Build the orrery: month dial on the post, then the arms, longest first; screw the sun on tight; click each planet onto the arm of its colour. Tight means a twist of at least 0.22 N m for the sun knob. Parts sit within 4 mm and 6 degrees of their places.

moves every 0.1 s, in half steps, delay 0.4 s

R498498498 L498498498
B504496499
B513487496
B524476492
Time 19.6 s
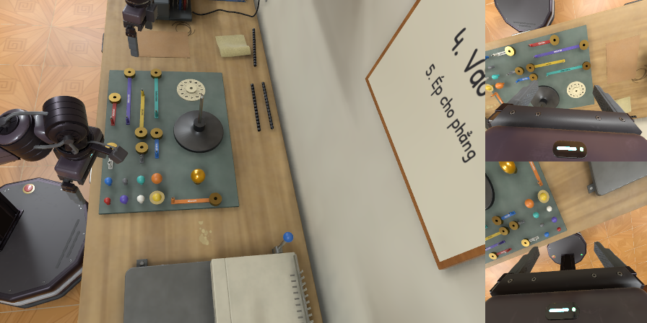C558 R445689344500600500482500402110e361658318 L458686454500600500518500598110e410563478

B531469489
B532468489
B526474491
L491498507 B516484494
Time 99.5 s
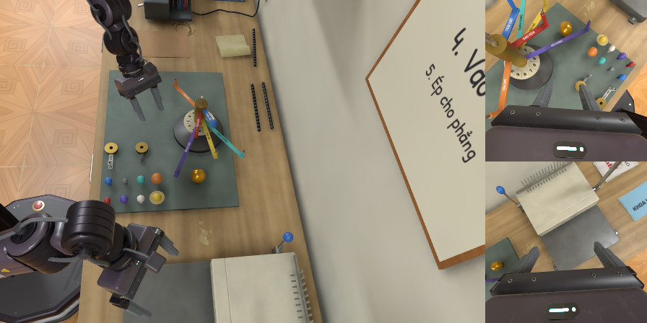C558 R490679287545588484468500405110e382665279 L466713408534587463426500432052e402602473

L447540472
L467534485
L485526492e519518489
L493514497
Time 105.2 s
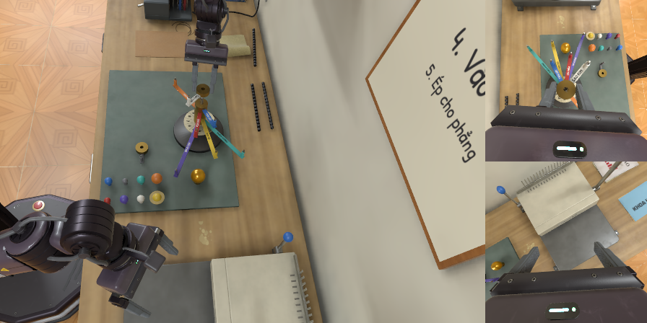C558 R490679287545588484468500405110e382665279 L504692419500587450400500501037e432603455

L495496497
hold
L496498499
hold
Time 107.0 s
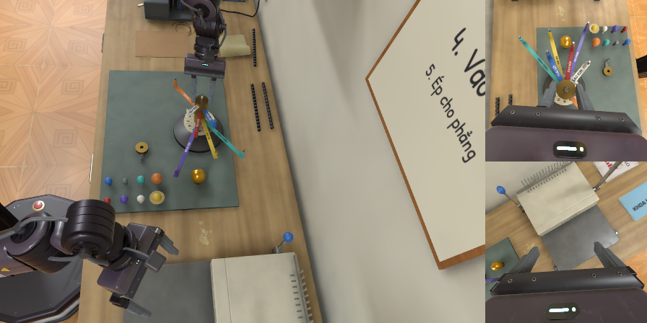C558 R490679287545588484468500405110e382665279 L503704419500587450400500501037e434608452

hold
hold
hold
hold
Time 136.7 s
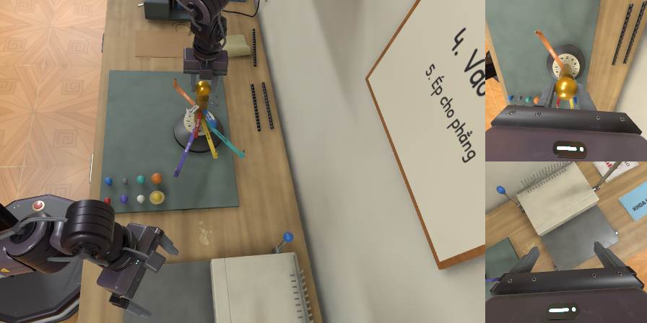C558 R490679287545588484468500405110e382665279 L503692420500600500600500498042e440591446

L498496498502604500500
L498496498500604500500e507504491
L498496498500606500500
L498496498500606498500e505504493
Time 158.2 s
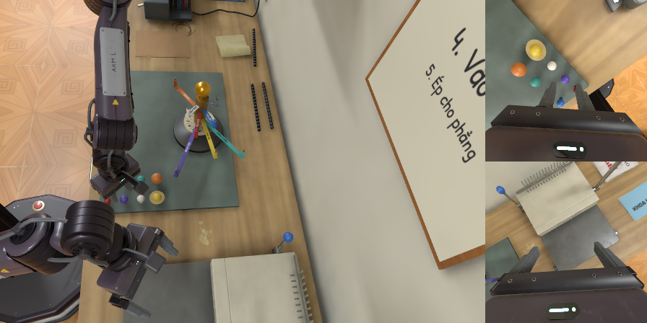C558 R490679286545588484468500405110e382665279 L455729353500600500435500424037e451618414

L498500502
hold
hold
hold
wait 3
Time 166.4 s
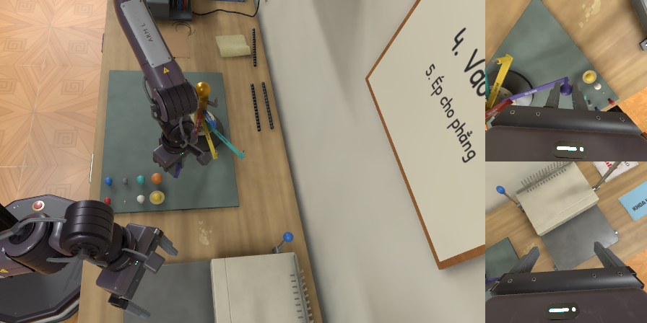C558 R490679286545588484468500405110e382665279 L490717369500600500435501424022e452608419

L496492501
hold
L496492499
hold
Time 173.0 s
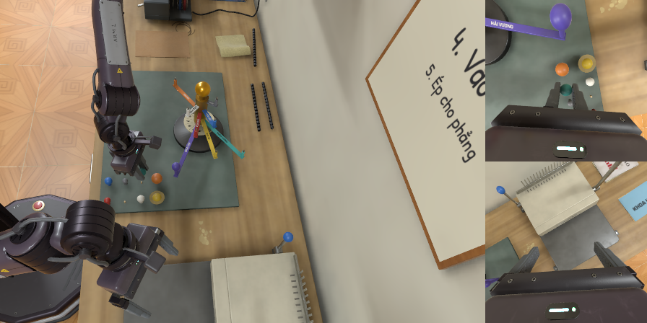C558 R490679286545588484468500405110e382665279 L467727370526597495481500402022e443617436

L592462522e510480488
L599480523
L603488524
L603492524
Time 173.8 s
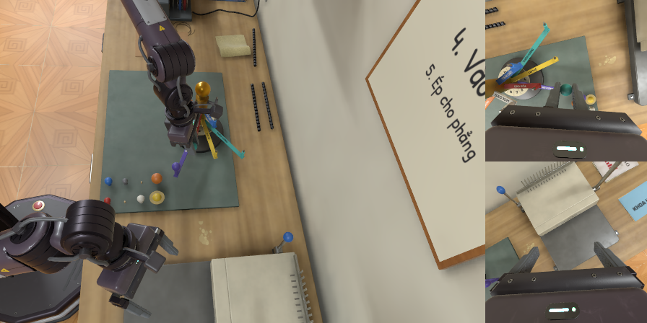C558 R490679287545588484468500405110e382665279 L503703379525597496481500402022e446604436

L565508516
L540514512
L519512505
L505508503
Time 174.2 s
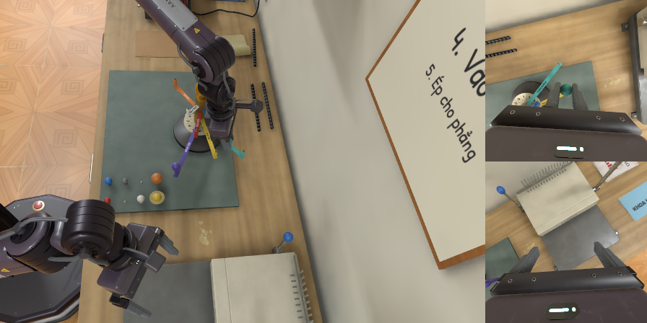C558 R490679287545588484468500405110e382665279 L527702384525597495481500402022e451605424

hold
hold
hold
hold
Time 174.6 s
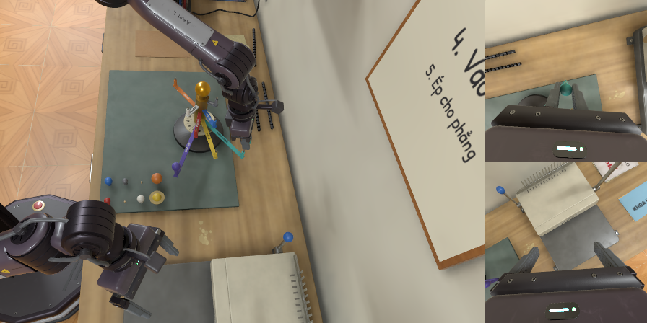C558 R490679286545588484468500405110e382665279 L538705387525597495481500402022e453609412

hold
L492496499
hold
L492496499
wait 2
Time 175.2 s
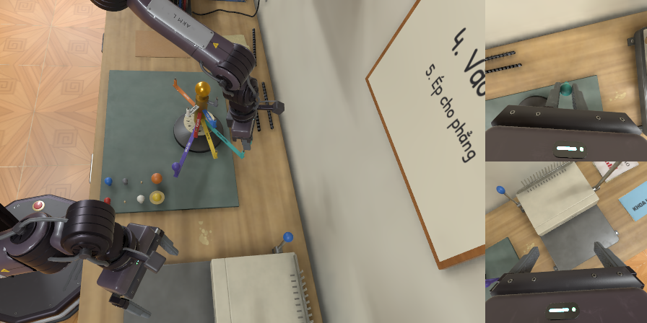C558 R490679287545588484468500405110e382665279 L538706387525597496481500402022e453610411

hold
hold
hold
hold
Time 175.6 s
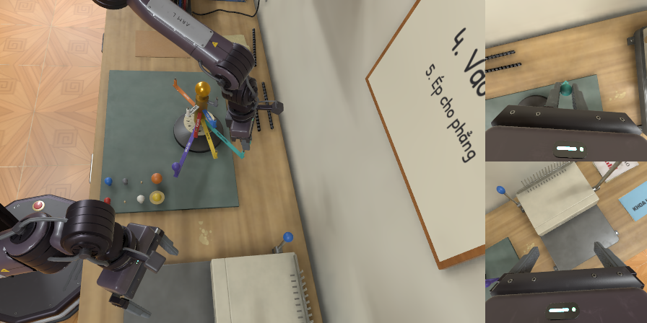C558 R490679287545588484468500405110e382665279 L537706387525597496481500402022e453609412

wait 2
L494508499
L491516497
L491516495
L494512499
L494508501
L494506501
L494504499
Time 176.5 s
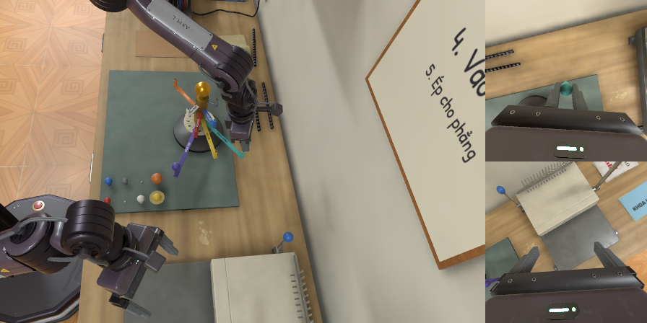C558 R490679287545588484468500405110e382665279 L537708387525597496481500402022e453611411

L494504499
hold
hold
hold
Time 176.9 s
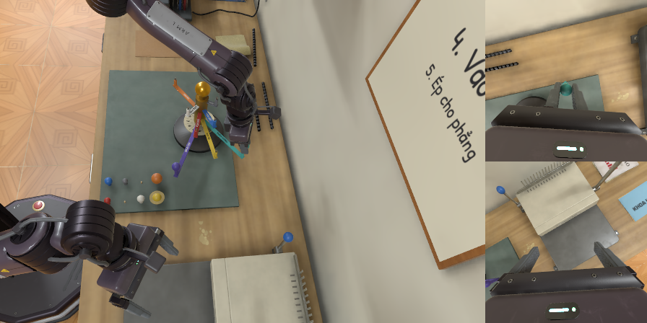C558 R490679287545588484468500405110e382665279 L537710387525597496481501402022e453612409

L494504499
L494510499
L494514499
L494514499
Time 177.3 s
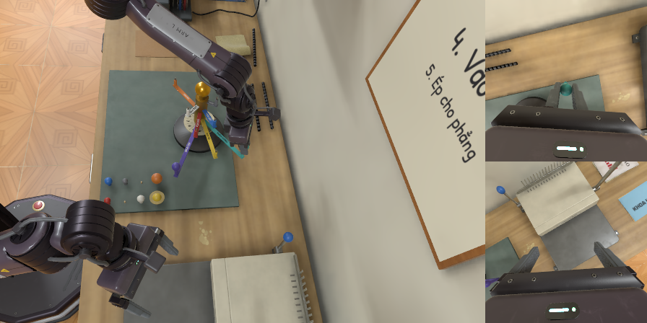C558 R490679287545588484468500405110e382665279 L537711387525597496481501402022e453613409

L494518499
L494520499
hold
hold
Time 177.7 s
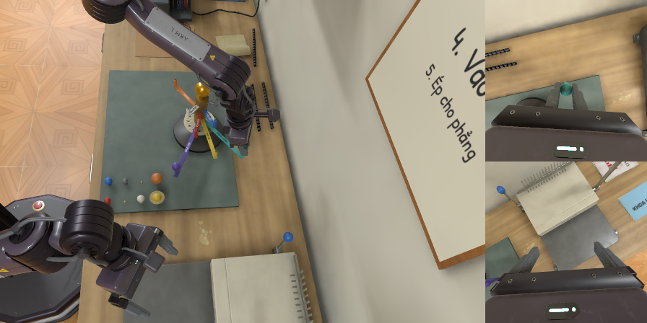C558 R489679287545588484468500405110e382665279 L537713387526597496482500402022e452614407

hold
hold
L490506502
L490498502
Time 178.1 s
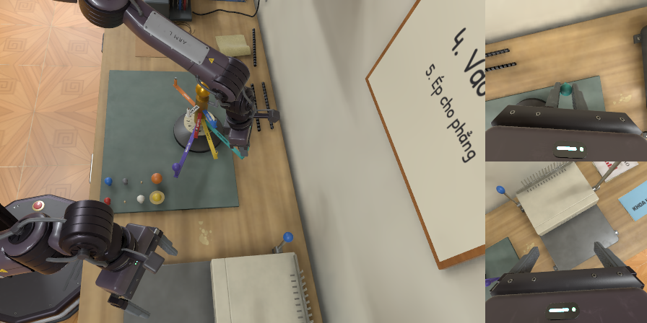C558 R490679286545588484468500405110e382665279 L537713386526596496482501402022e452616405

L494494499
L494490499
hold
L494490499
hold
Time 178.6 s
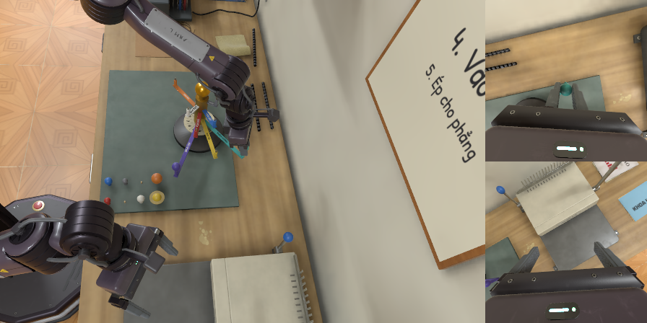C558 R490679286545588484468500405110e382665279 L537713387526596496482501402022e452615407

hold
L493490497500500500514
hold
hold
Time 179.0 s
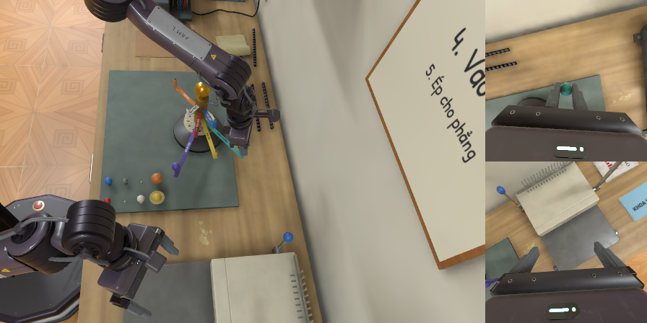C558 R490679287545588484468500405110e382665279 L537713387525597496481501402022e453614408

hold
hold
hold
hold
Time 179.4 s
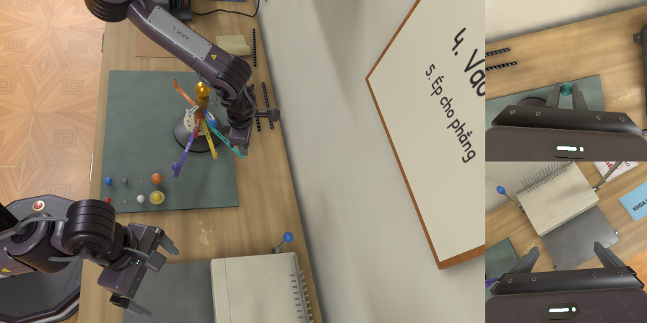C558 R490679287545588484468500405110e382665279 L537713387525597496481500402023e453614408

hold
hold
hold
hold
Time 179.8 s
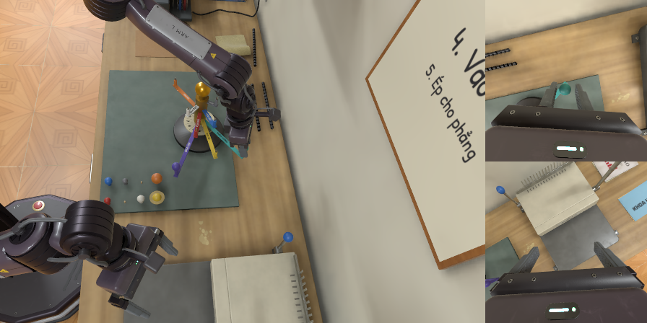C558 R490679286545588484468500405110e382665279 L537712386525597496481500402036e453613408

L494496501
hold
L492496501
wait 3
L494472499
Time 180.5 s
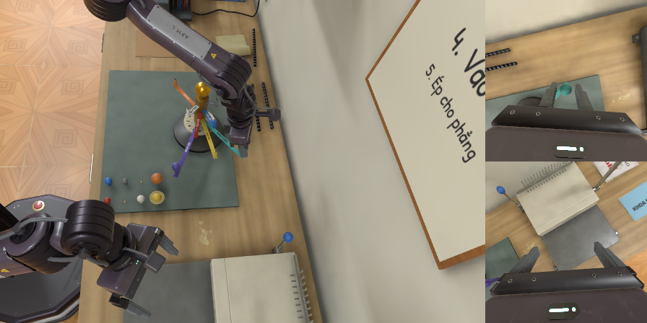C558 R490679287545588484468500405110e382665279 L537712387525597496481500402036e453614408

L489448496500496500500
L472442488500488502500
L450452479501480506503
L437474471499472508500
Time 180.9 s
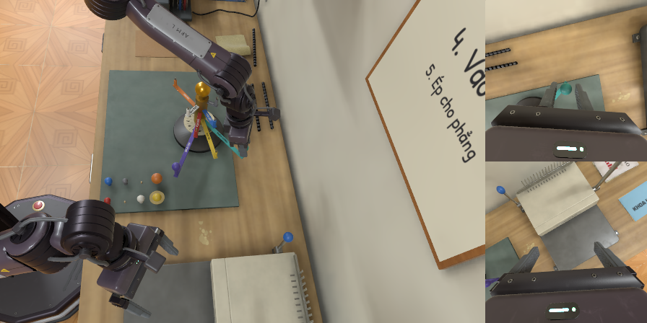C558 R490679287545588484468500405110e382665279 L537712387525597496481500402036e453613409

L430498464499466508505
L430512464501466508500e501506494
L430512464499466508500
L429510462498466510500
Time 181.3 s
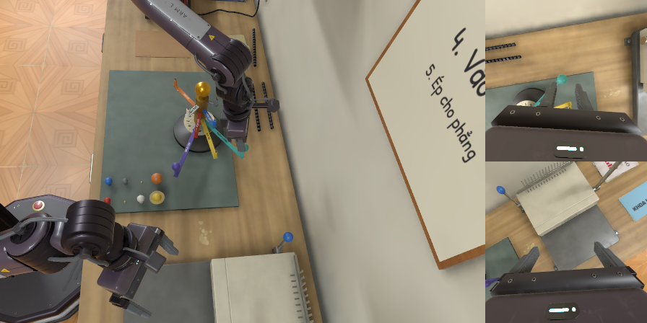C558 R490679287545588484468500405110e382665279 L532701384524597498490500401036e453606417

L428512465498466510504
L428512465497466509500
L430510464497466509500
L430512464497466509500
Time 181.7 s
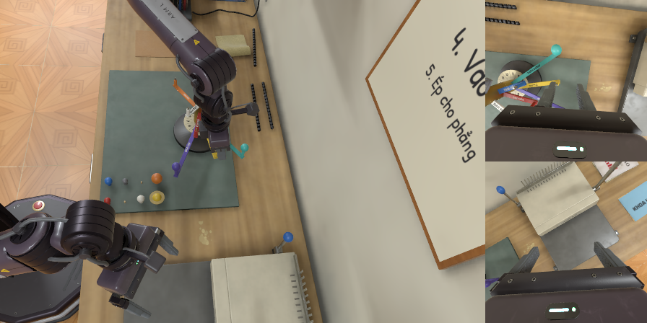C558 R490679286545588484468500405110e382665279 L517702377518598503516500401041e452606420

L430514464497466509504
L430524464495466507500
L432536464495466507500
L435554470495468507500
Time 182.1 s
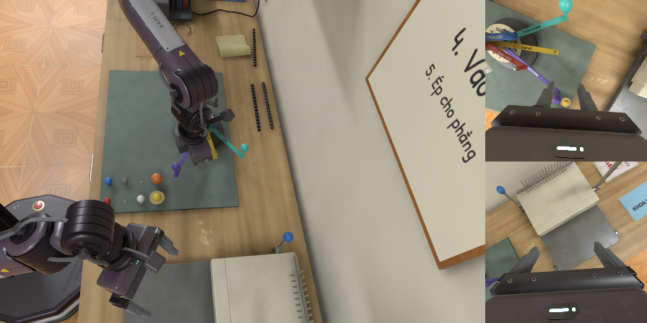C558 R490679287545588484468500405110e382665279 L502705369510599504541500409045e451610420

L445566472495474505500
L458566480496482503500
L472556488498488502503
L485540494498492500500
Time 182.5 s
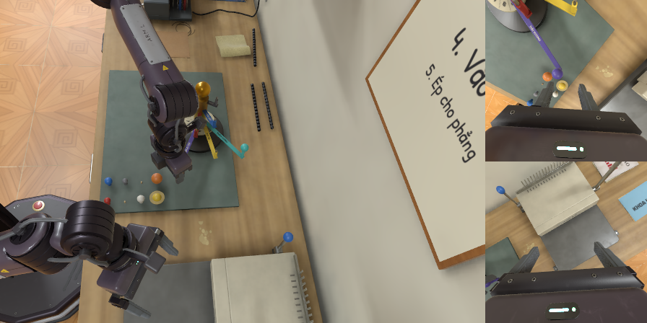C558 R490679286545588484468500405110e382665279 L487711361503600503564500423049e450616419

L491524497
L496510499
L498502500500500500500
L498498500
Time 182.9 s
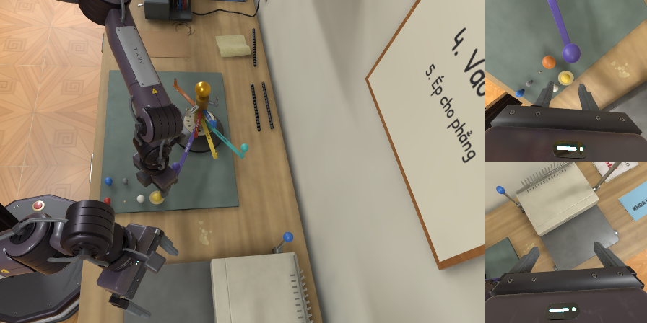C558 R490679286545588484468500405110e382665279 L478725357500600501575501434049e448625417

hold
hold
hold
hold
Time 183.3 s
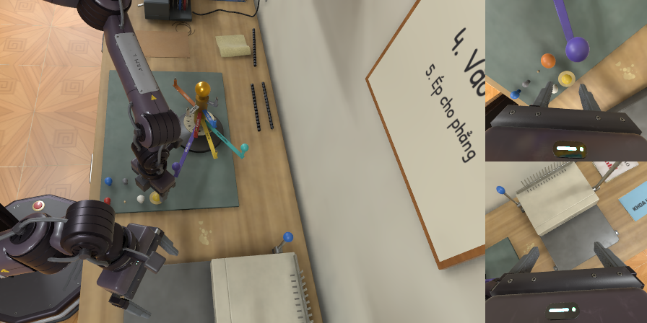C558 R490679286545588484468500405110e382665279 L477728356500600500576500435052e447627416

hold
L502500502
hold
hold
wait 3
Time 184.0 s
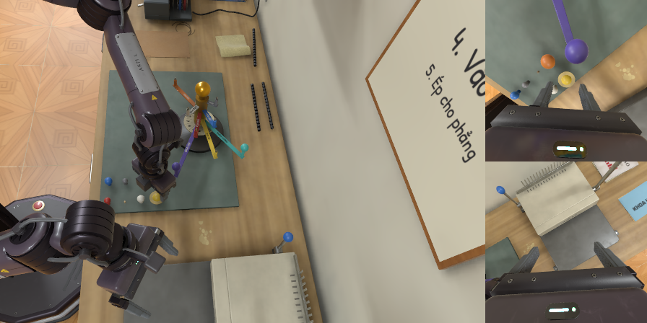C558 R490679286545588484468500405110e382665279 L477729356500600500576500435052e447627416

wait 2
L498518500
L498538498
L498544498
L498540500
L496530501e499508482
L496518499
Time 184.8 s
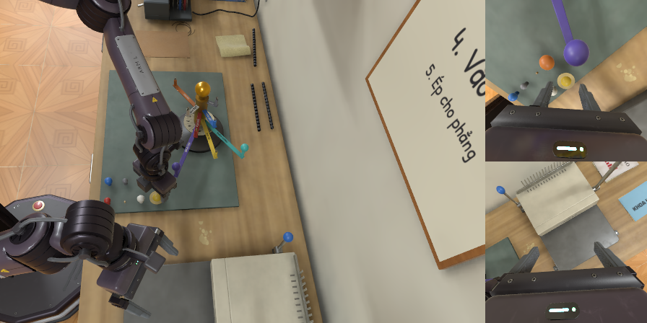C558 R490679286545588484468500405110e382665279 L477732356500600500576500435052e447628415

L500506500
hold
hold
L496498501500500500475
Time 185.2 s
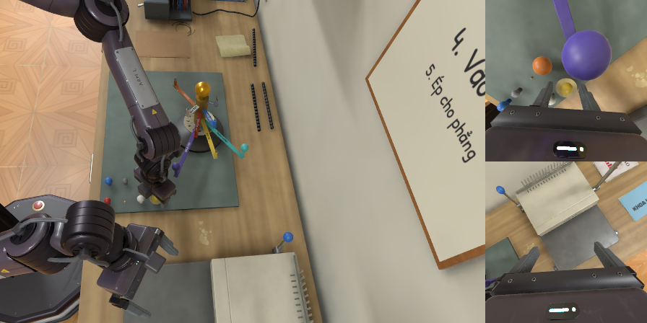C558 R490679286545588484468500405110e382665279 L477740356500600500576500435052e446631411

hold
hold
hold
hold
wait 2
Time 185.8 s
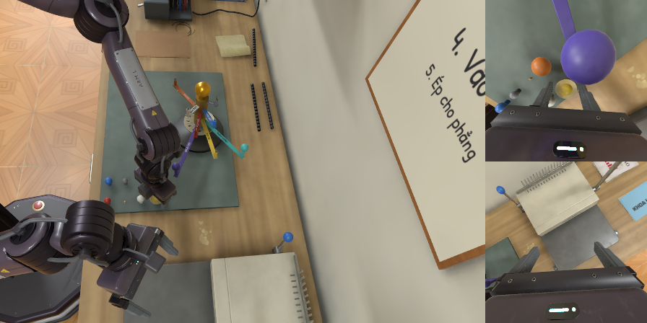C558 R490679286545588484468500405110e382665279 L477740356500600500576500435050e446631411

hold
L498494500
L498486500
L498476500
L500464502
L503444504
L507426505500502500500
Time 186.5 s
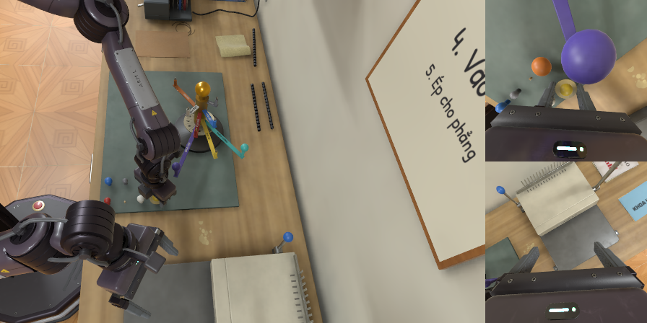C558 R490679286545588484468500405110e382665279 L477740356500600500576500435041e446631411

L514414512500504502500
L521408515500504502500
L525408520500506500500
L532414523500508500500e512444514
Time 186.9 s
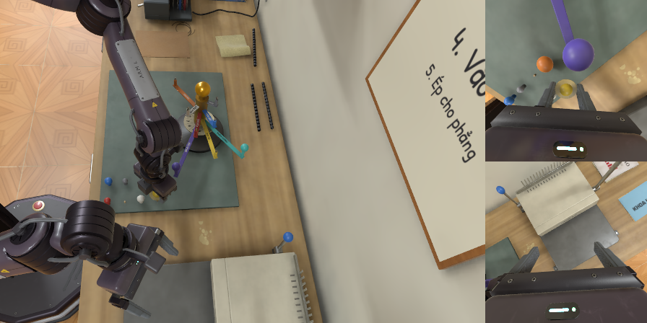C558 R490679286545588484468500405110e382665279 L478732356500600500576500435041e447628414

L548430535500510500500e513440508
L562450545500512500500
L571464552500514500500
L573472553500514500500
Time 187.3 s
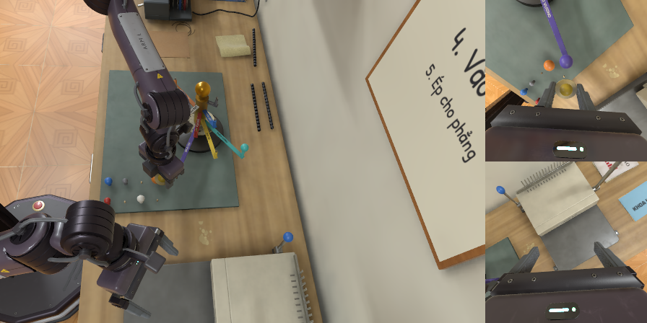C558 R490679286545588484468500405110e382665279 L483712360500600500574500432041e449618421

L571476552502514500500e514466472
L568478548502514500500e512456462
L559484541500512498500e513476464
L545496531500508498500e510498462
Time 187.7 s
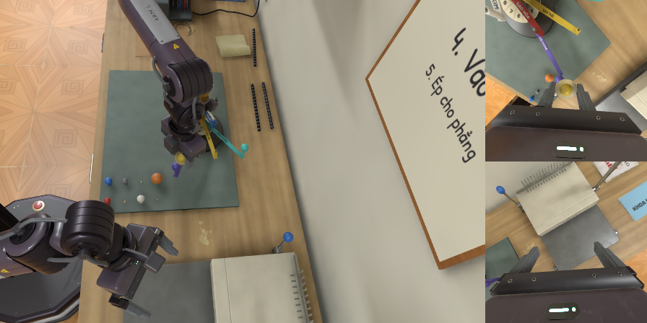C558 R490679286545588484468500405110e382665279 L496700369500600500567500426041e451608423

L527506520502506498500
L514508512
L503508506
L496502503500500500500
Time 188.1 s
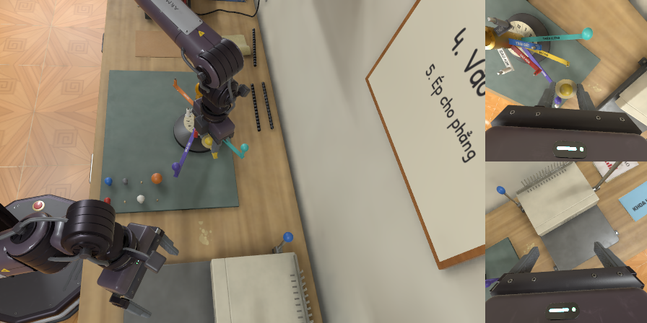C558 R490679286545588484468500405110e382665279 L512696380499600500559500419041e453601418

L494498499
hold
hold
hold
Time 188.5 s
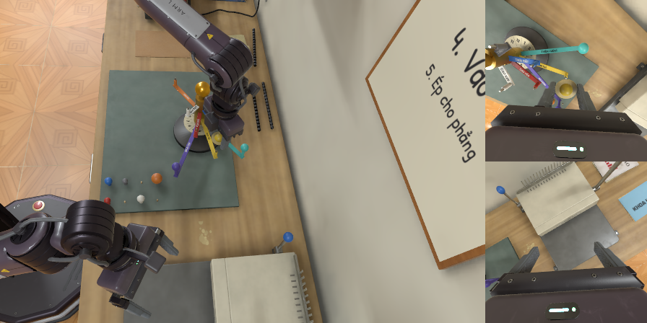C558 R490679287545588484468500405110e382665279 L517698383500600500557500418041e454602414

hold
L494498499
hold
hold
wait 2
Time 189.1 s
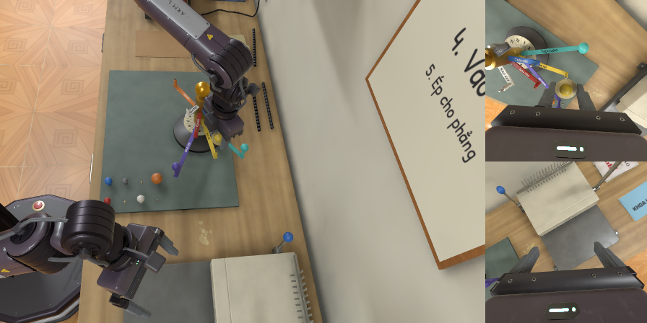C558 R490679287545588484468500405110e382665279 L516698383500600500557500418041e454602414

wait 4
L496516499
L496532499
L496534499
L496526499
L496516501
L494508501
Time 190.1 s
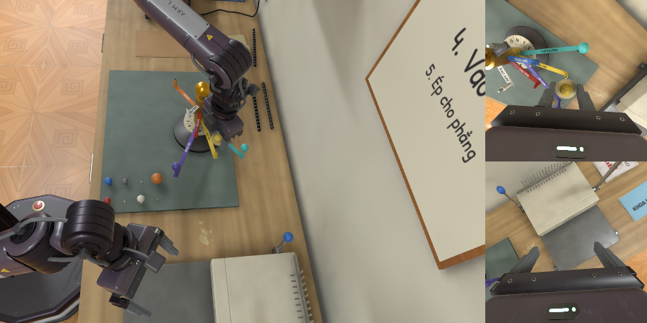C558 R490679287545588484468500405110e382665279 L516700383500600500557500418041e454603414

L494506501
L496504501
L496502499
hold
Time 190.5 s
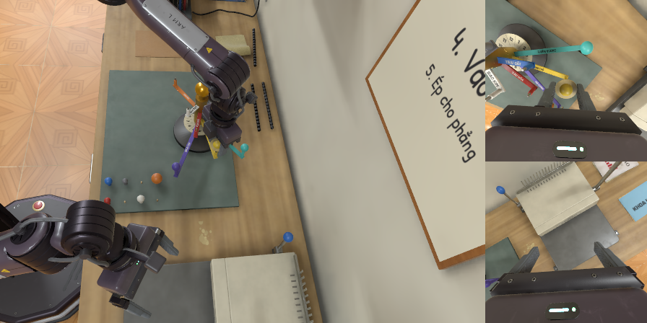C558 R490679286545588484468500405110e382665279 L516706383500600500557500418041e454607411

hold
hold
L496502499
L496504501
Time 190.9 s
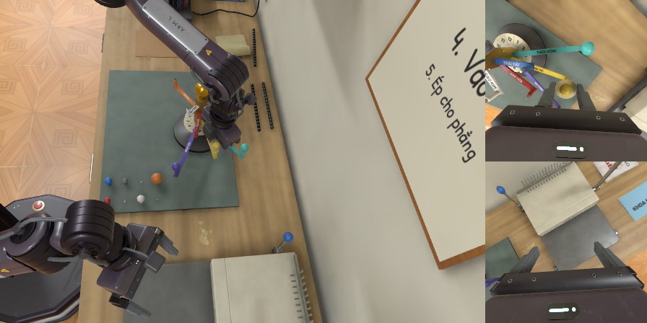C558 R490679287545588484468500405110e382665279 L516708383500600500557500418041e453608411

L496504499
hold
hold
L496498501500500500510
L496498501500500500508
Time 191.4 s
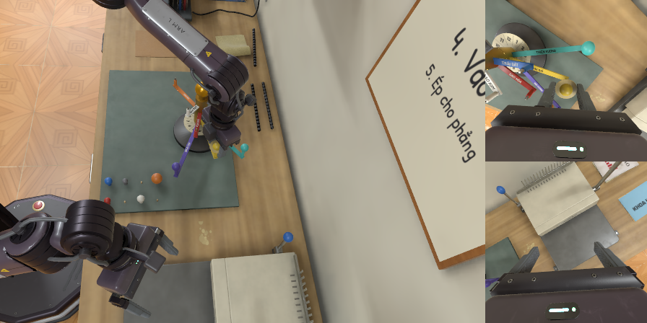C558 R490679287545588484468500405110e382665279 L516708383500600500557500418041e453608410

hold
hold
L494496499
L494482499
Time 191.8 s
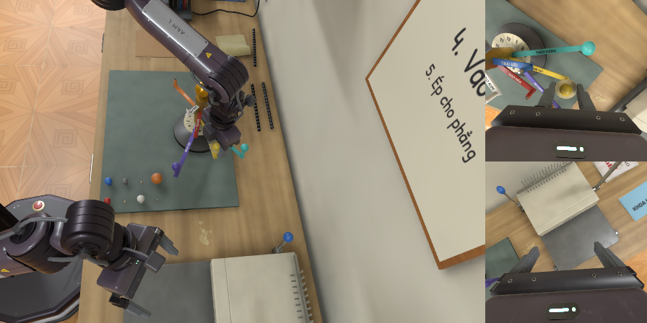C558 R490679287545588484468500405110e382665279 L516709383500600500557501418041e453609410

L496468501
L496474503
hold
hold
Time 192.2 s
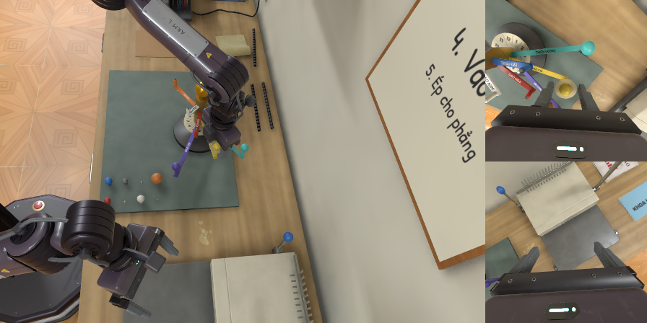C558 R490679286545588484468500405110e382665279 L516708383500600500556500417049e453608410

L496500499500500500480
hold
hold
L494496499
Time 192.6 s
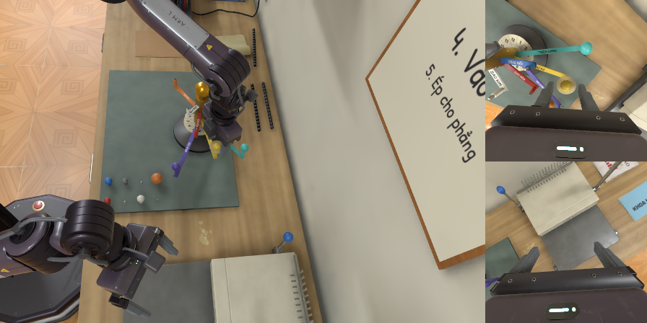C558 R490679287545588484468500405110e382665279 L516704383500600500557500418049e454606412

hold
hold
L496500501
L496506501
